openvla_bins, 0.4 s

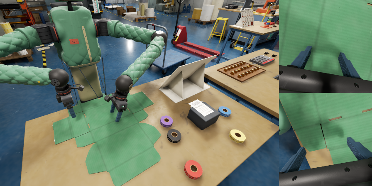R -386 93 784, 0 79 61, 50 53 -68, 105. L -143 127 793, -31 84 44, -50 -54 67, 70. Base. Camera 611, 1 -78 -62

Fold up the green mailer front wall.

161 83 163 96 145 79 251 117 122 133 128 127 127 162 128 128 128
